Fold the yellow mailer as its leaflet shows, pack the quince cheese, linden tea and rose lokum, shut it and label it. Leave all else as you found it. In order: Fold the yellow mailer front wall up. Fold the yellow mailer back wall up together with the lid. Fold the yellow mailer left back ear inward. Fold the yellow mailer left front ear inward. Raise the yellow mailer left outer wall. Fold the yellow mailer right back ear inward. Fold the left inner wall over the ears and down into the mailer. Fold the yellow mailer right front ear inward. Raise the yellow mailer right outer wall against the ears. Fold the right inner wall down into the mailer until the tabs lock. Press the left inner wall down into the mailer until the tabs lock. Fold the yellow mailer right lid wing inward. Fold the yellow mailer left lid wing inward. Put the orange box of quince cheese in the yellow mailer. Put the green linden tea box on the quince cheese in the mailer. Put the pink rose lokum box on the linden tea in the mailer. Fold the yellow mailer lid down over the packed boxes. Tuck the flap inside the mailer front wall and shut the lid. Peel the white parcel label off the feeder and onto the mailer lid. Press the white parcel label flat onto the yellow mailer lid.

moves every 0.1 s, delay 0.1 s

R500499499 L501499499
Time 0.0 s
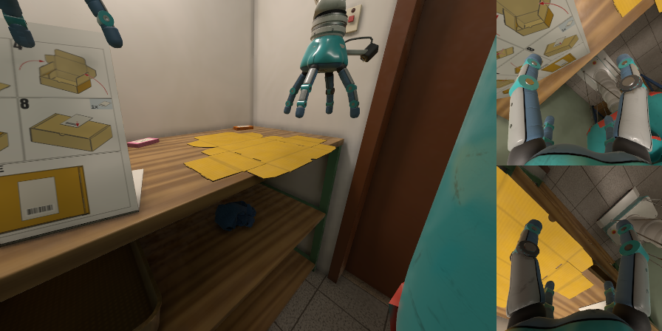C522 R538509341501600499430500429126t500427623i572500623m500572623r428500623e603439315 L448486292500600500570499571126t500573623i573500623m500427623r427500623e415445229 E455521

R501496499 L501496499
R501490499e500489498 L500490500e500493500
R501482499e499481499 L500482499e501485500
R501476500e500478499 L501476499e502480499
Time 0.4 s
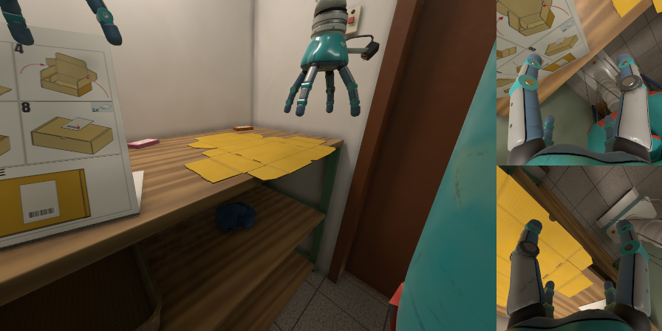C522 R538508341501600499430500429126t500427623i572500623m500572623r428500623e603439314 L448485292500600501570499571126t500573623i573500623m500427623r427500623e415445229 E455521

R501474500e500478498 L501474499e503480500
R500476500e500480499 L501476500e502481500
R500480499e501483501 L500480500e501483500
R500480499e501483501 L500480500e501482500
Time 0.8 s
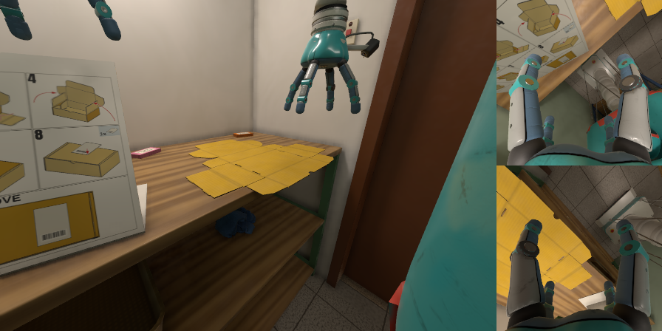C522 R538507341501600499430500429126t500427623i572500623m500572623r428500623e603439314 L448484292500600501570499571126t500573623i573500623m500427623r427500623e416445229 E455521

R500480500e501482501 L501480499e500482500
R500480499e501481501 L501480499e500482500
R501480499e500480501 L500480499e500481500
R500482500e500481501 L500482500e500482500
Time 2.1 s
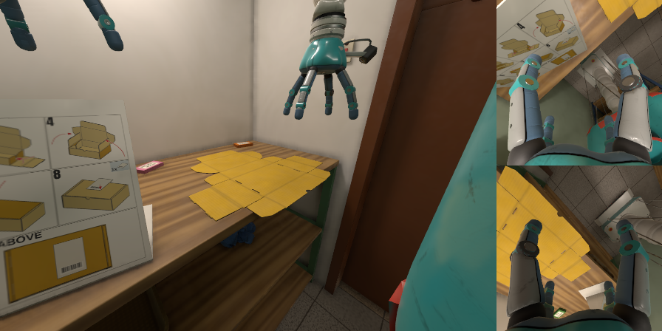C522 R537509341501600499430500429126t500427623i572500623m500572623r428500623e603440315 L448486292500600500570499571126t500573623i573500623m500427623r427500623e416447229 E455521

R500504497498498502500e505510504
R499506497497497503500e505513505
R497508496497496503500e505516507
R494509494496495503500e505519510
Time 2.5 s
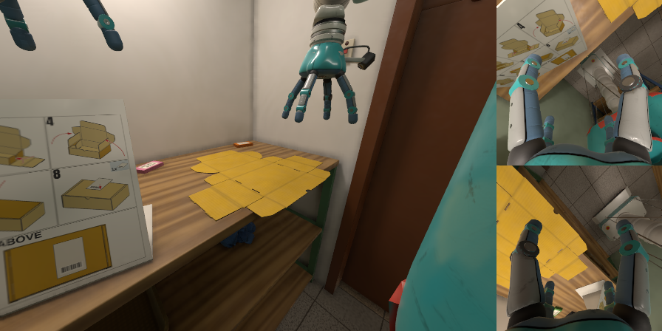C522 R536512340497600495433494426126t500427623i572500623m500572623r428500623e605445317 L448486292500600500570499571126t500573623i573500623m500427623r427500623e416447229 E455521

R491511492496494504500e503523513
R488513489495492504500
R484513486495489504500
R481513484495487503500e490525519
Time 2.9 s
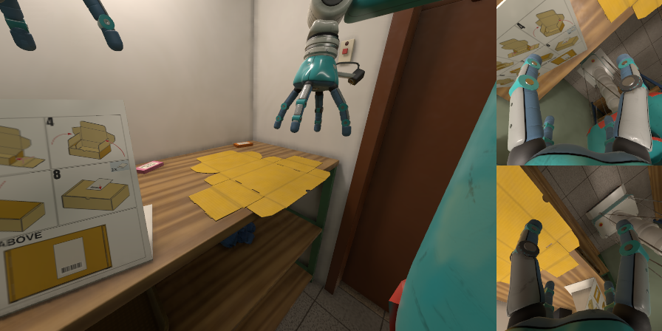C522 R531519335493599487444485419126t500427623i572500623m500572623r428500623e605456324 L448486292500600500570499571126t500573623i573500623m500427623r427500623e416447229 E455521

R478513482496485503500e485523520
R475511480497483502500e478521522
R475510477498482501500e473519522
R475508476499481500500e470513521
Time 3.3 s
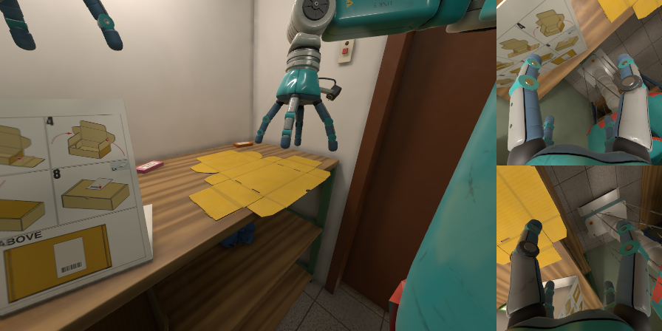C522 R520524326494598480466479408126t500427623i572500623m500572623r428500623e596465333 L448486292500600500570499571126t500573623i573500623m500427623r427500623e416447229 E455521

R477506477500481499500e467509519
R479504477501480498500e465504517
R483503479502481498500e465499513
R486502480504481497500e465495511
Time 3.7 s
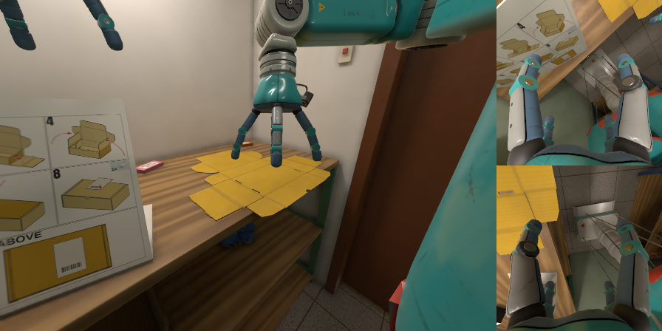C522 R511527316503598481495481402126t500427623i572500623m500572623r428500623e581467341 L448486292500600500570499571126t500573623i573500623m500427623r427500623e416447229 E455521

R488501483505483497500e468494509
R491500486505485497500e471493506
R494500489504487497500e474492503
R496499492504489497500e479492502
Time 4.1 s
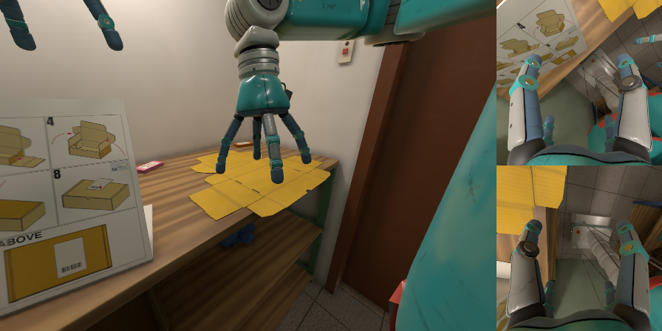C522 R507527311511599489515487402126t500427623i572500623m500572623r428500623e570465343 L448486292500600500570499571126t500573623i573500623m500427623r427500623e416447229 E455521

R497499494504492498500e484493501
R498499496503495499500e488495500
R499499498501498499500
hold
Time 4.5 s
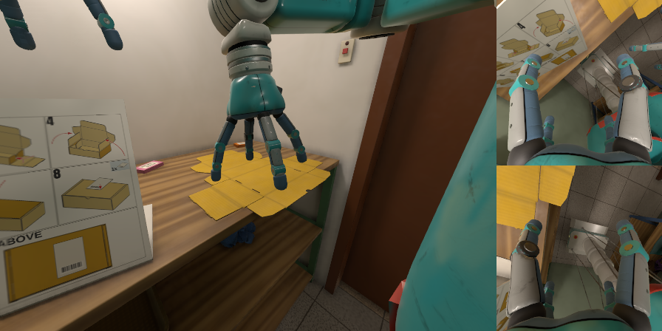C522 R506528309515599495526492404126t500427623i572500623m500572623r428500623e562462344 L448486292500600500570499571126t500573623i573500623m500427623r427500623e416447229 E455521

R501499499500500500500
hold
hold
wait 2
R501497499
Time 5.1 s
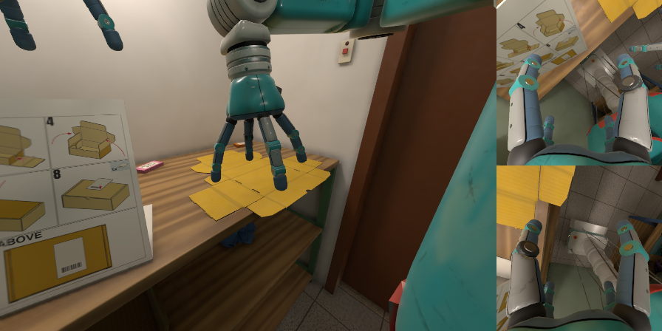C522 R506528309515599495526491404126t500427623i572500623m500572623r428500623e562462344 L448486292500600500570499571126t500573623i573500623m500427623r427500623e416447229 E455521

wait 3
Rt500499500i501500500m500501500r499500500
Rt500492496i508500496m500508496r492500496
Rt500481489i519500489m500519489r481500489
Rt500473481i528500480m500528480r472500480
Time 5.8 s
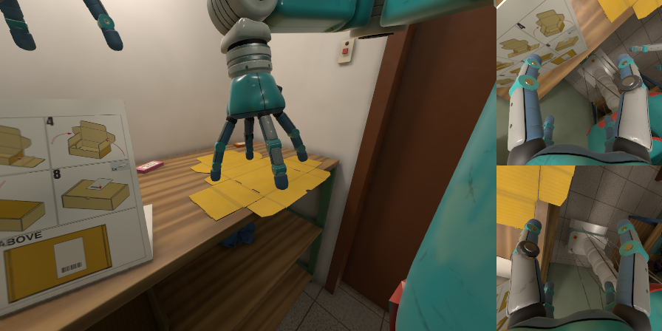C522 R506527309515599495526491404126t500423622i576500622m500576622r424500622e562462344 L448486292500600500570499571126t500573623i573500623m500427623r427500623e416447229 E455521

Rt500475480i526500479m500526479r474500479
Ri517500484m500517484r483500484
Rt500493492
hold
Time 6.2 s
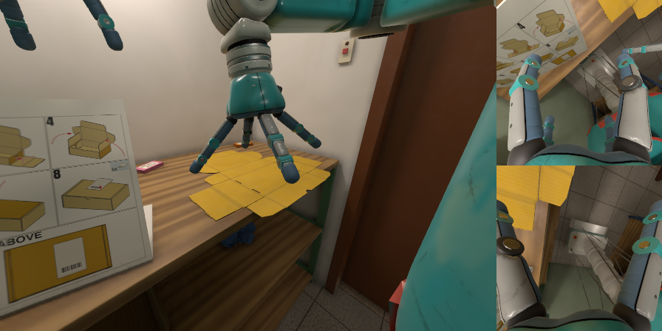C522 R506527309515599495526491404126t500398603i602500603m500602603r398500603e562462344 L448486292500600500570499571126t500573623i573500623m500427623r427500623e416447229 E455521

hold
Lt500501500i501500500m500499500r499500500
Lt500508497i508500497m500492497r492500497
Lt500519489i519500489m500481489r481500489
Lt500527481i527500481m500473481r473500481
Lt500524479i525500478m500475478r475500478
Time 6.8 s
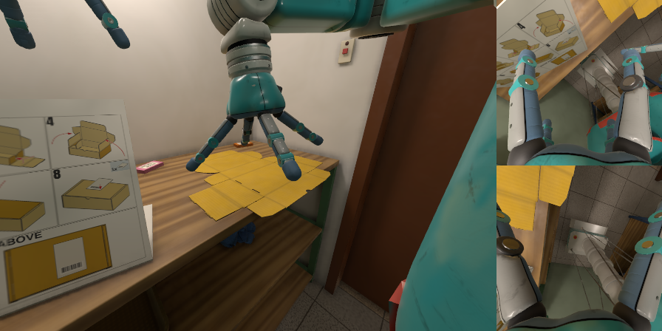C522 R506527309515599495526491404126t500395599i604500600m500604600r396500600e562462344 L448486292500600500570499571126t500590614i588500615m500412615r412500615e416447229 E455521

Lt500515485
hold
hold
hold
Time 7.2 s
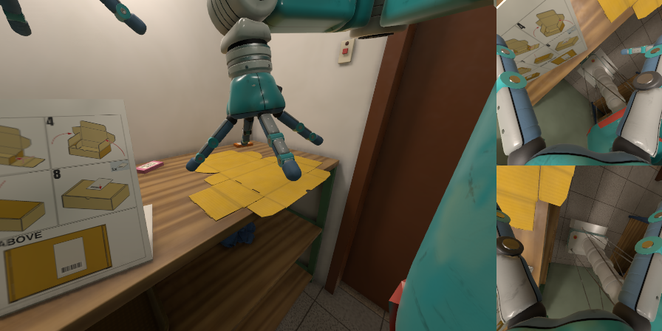C522 R506527309515599495526491404126t500395599i604500600m500604600r396500600e562462344 L448486292500600500570499571126t500604600i602500603m500398603r398500603e416447229 E455521

B500500499
B499500495
B499500489
B498500480
L502498499 B497499472
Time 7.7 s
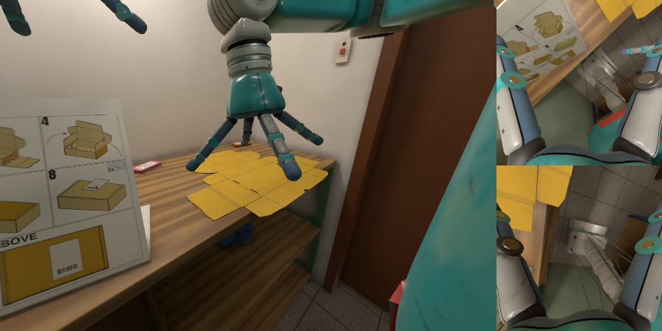C522 R506527309515599495526491404126t500395599i604500600m500604600r396500600e561462344 L448486292500600500570499571126t500604600i602500603m500398603r398500603e416447228 E455521

R502498499 B496498466
B496497460
R501499500 B495496454
L500500501 B494495448
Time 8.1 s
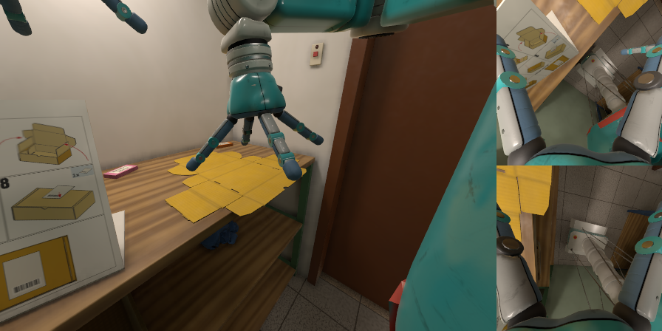C522 R506527309515599495526491404126t500395599i604500600m500604600r396500600e562462344 L448486293500600500570499571126t500604600i602500603m500398603r398500603e416447229 E455521

L501499500 B493494440
B493492434
B493490427
R501499500 L500499501 B492488421
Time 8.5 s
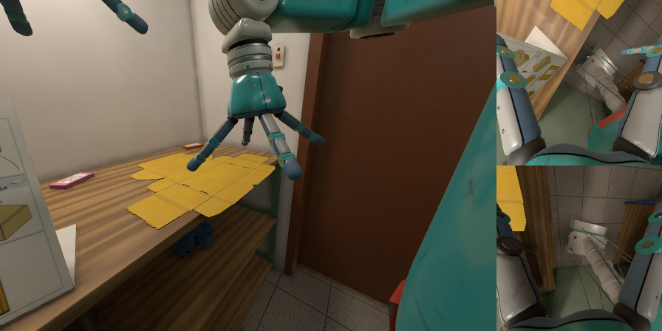C522 R506527309515599495526491404126t500395599i604500600m500604600r396500600e562462344 L448486293500600501570499571126t500604600i602500603m500398603r398500603e416447229 E455521

L501499501 B492486416
B492484409
L501499500 B493482405
B494480400
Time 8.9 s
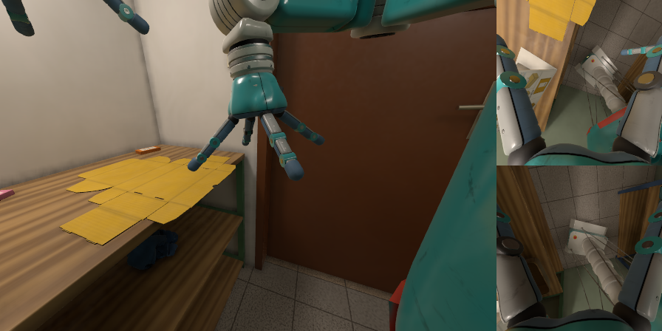C522 R507527309515599495526491404126t500395599i604500600m500604600r396500600e562462344 L448486293500600501570499571126t500604600i602500603m500398603r398500603e416447230 E455521

L500499500500501500500 B495478398
B495475403
R500499500 L500499500 B495473406
B495470405
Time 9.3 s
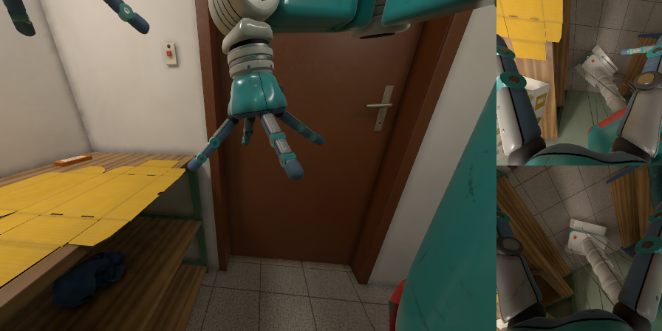C522 R507527309515599495526491404126t500395599i604500600m500604600r396500600e558462346 L448486293500600500571499571126t500604600i602500603m500398603r398500603e416447227 E455521

B494468409
Lr497500496 B494465413
B494463411
B494461418
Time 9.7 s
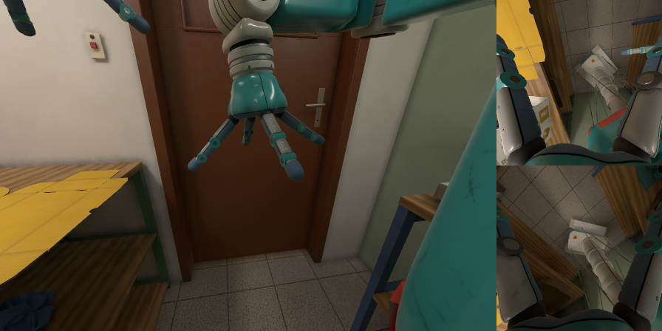C522 R507527309515599495526492404126t500395599i604500600m500604600r396500600e558462346 L448486293500600501571499571126t500604600i602500602m500398602r398500602e416447227 E455521

Li503500496 B494458428
R499499500 B493456428
B494453434
B494451442
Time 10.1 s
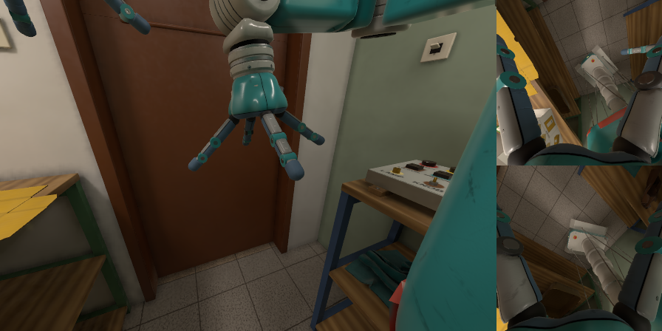C522 R507527309515599495526492404126t500395599i604500600m500604600r396500600e560462345 L448486293500600501571499571126t500604600i602500602m500398602r398500603e416447228 E455521

B495449450
R499499500 L499499500500499500500 B496447463
B496445472
R499499500 L499499500 B495443482
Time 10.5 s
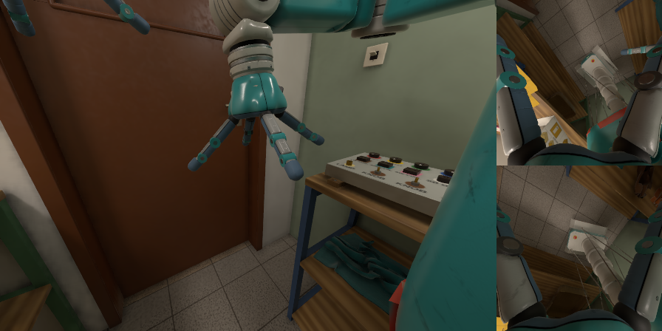C522 R507527309515599495526491404126t500395599i604500600m500604600r396500600e563462344 L448486293500600500570500571126t500604600i602500602m500398602r398500603e416447229 E455521

B494443481
B494443476
B495442480
B499440495
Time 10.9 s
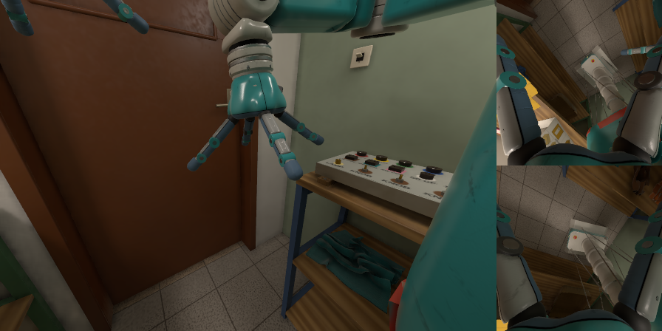C522 R506527309515599495526492404126t500395599i604500600m500604600r396500600e562462344 L448486293500600501570499571126t500604600i602500602m500398602r398500603e416447230 E455521

B507440508
L497500500 B518440516
B527440515
B536441514
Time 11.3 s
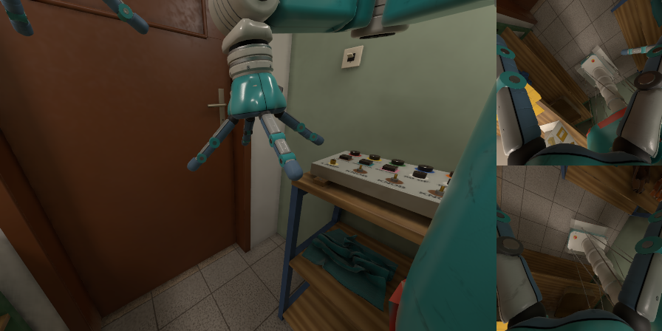C522 R506527309515599495526492404126t500395599i604500600m500604600r396500600e563462344 L448486293500600501570499571126t500604600i602500602m500398602r398500603e416447229 E455521

R500499500 B544441512
B551441511
B557442510
B561442509
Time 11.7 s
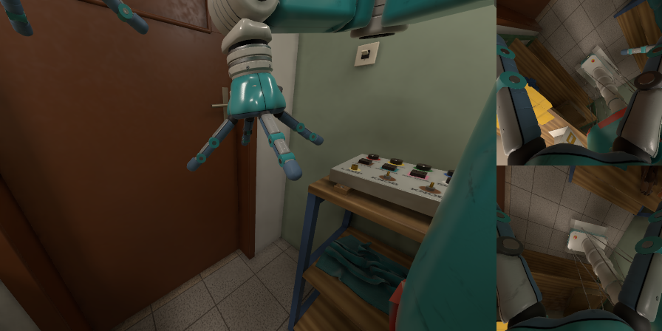C522 R506527309515599495526492404126t500395599i604500600m500604600r396500600e562462344 L448486293500600501570499571126t500604600i602500602m500398602r398500603e416447229 E455521

B562443508
B561443509
B560444510
B555444510
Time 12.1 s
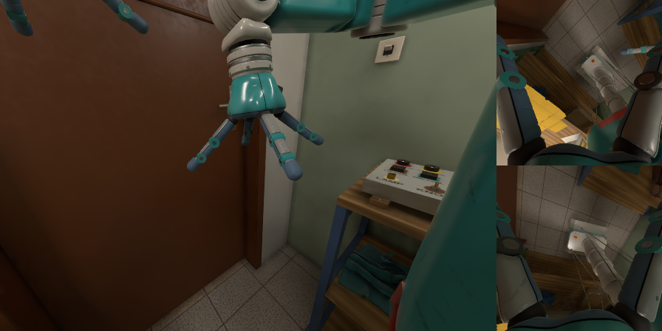C522 R506527309515599495526491404126t500395599i604500600m500604600r396500600e563462343 L448486293500600500570499571126t500604600i602500602m500398602r398500603e416447229 E455521

B548444512
B540445514
B532445516
B522445518
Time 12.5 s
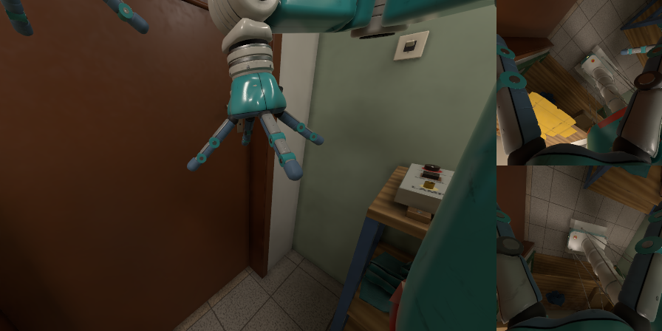C522 R506527309515599495525491404126t500395599i604500600m500604600r396500600e563462343 L448486293501600500570499571126t500604600i602500602m500398602r398500603e417447229 E455521

B511445520
B501444523
B497444529
B495447513
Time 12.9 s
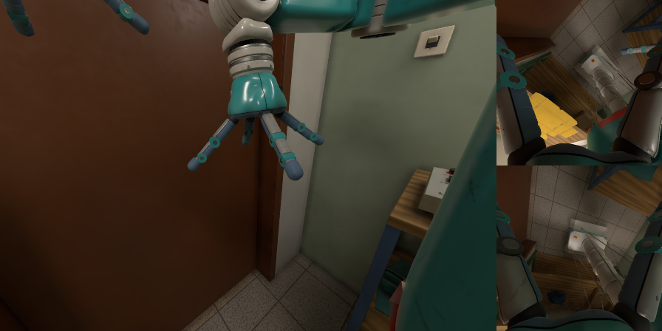C522 R506527309515599495526492404126t500395599i604500600m500604600r396500600e562462344 L448486293500600501570499572126t500604600i602500602m500398602r398500603e416447230 E455521

B495449500
B496449516
B496448535
L498498496 B494449546
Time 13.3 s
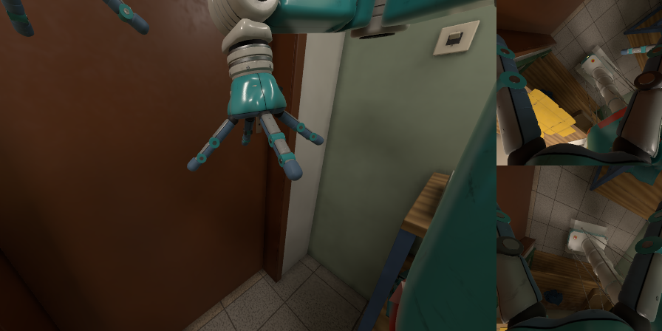C522 R506527309515599495525491404126t500395599i604500600m500604600r396500600e564462342 L448486293500600500570500571126t500604600i602500602m500398602r398500603e416447231 E455521

R498499499 B493451546
B492454539
B493456542
B493459547
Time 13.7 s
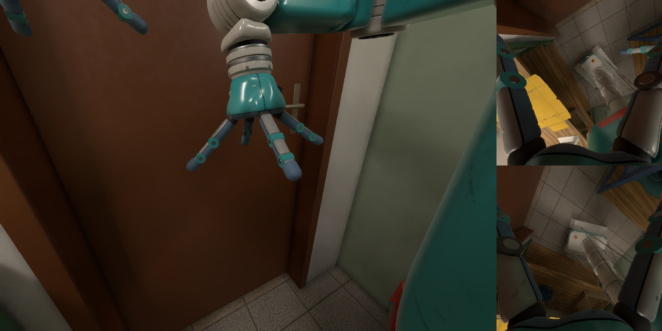C522 R506527309515599495526491404126t500395599i604500600m500604600r396500600e562462344 L448486293500600501570499571126t500604600i602500602m500397602r398500602e416447229 E455521

B493461556
R499499500 L498499500 B493463561
B494466558
B494469562
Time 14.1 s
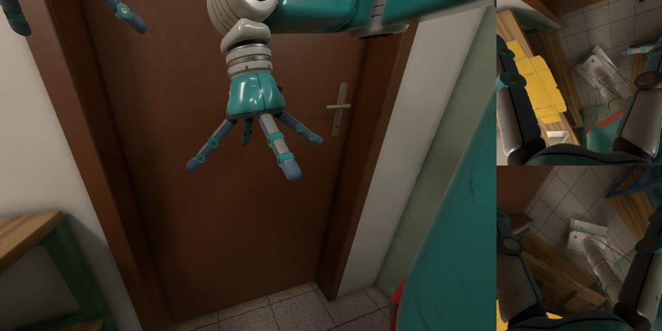C522 R506527309515599495526492404126t500395599i604500600m500604600r396500600e562462344 L448486293500600501570499571126t500604600i602500602m500397602r398500602e416447229 E455521

B495471571
R498499499500499500500 B495474571
B496477572
B496480573
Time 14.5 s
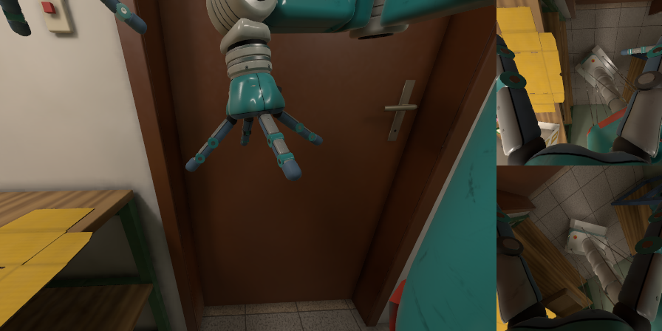C522 R506527309515599495526491404126t500395599i604500600m500604600r396500600e562462344 L448486293500600501570499571126t500604600i602500602m500397602r398500602e416447229 E455521

L500499500 B497483576
B498485576
L500499499 B499488574
R500499500 B499490573
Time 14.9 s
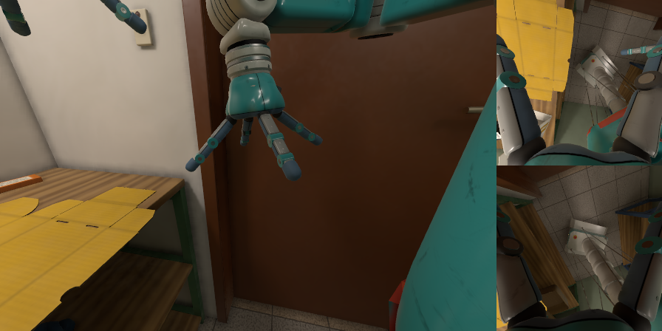C522 R506527309515599495526491404126t500395599i604500600m500604600r396500600e562462344 L448486292500600501570499571126t500604600i602500602m500397602r398500602e416447229 E455521

B500493571
B501495566
B501497562
B502499557
